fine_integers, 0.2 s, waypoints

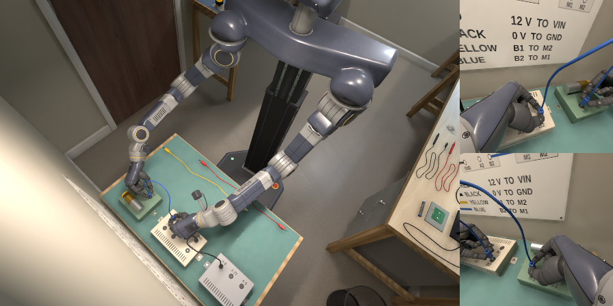R 568 -228 877, 10 66 -74, 99 -12 3, 2, tips 16 33 124, 16 56 126, 7 44 68, -10 41 60, -22 41 55. L 587 -80 875, -7 -66 -75, -99 11 -1, 2, tips 15 -33 124, 16 -56 126, 6 -44 67, -10 -42 59, -21 -41 54. Base. Camera 704 167 1819, -45 -22 -87, -56 82 8
56788,-22820,87707,-19104,-17177,-7599,191,1601,3305,12435,1614,5598,12624,663,4395,6767,-966,4105,6033,-2159,4059,5462,58677,-7952,87486,16824,-18871,6455,235,1532,-3274,12449,1642,-5571,12623,645,-4447,6711,-1002,-4198,5939,-2149,-4069,5377,0,0,0

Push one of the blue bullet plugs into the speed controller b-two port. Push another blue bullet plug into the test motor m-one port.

56800,-22843,87323,-19108,-17185,-7586,0,1703,3906,12293,1704,4986,12436,664,4395,6690,-973,4100,6037,-2131,4062,5472,58600,-7920,87138,16835,-18868,6460,0,1606,-3835,12319,1734,-5030,12493,646,-4447,6722,-1012,-4193,5935,-2112,-4072,5390,5,-1,0
